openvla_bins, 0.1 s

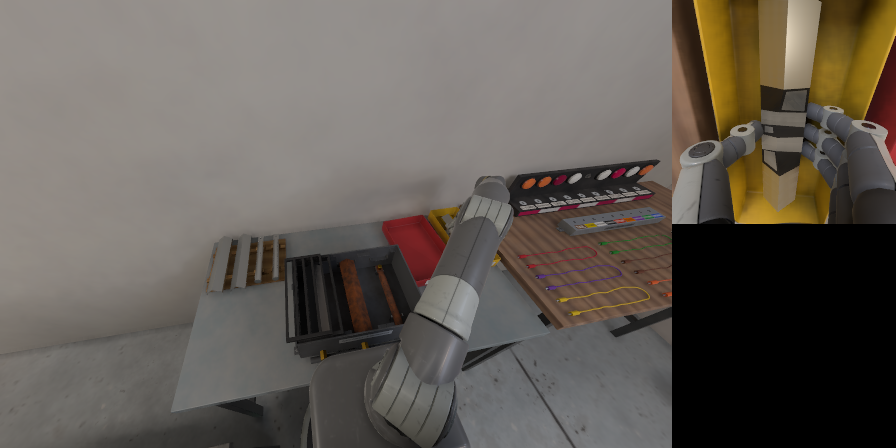R 577 56 1030, 3 68 73, -98 16 -11, 50, tips 0 -39 175, 30 34 178, 0 34 178, -30 34 178. Base. Camera 789, 0 -70 -72

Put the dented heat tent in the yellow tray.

128 128 128 128 128 128 63 128 121 129 128 132 129 128 132 129 128 132 129 128 128 128
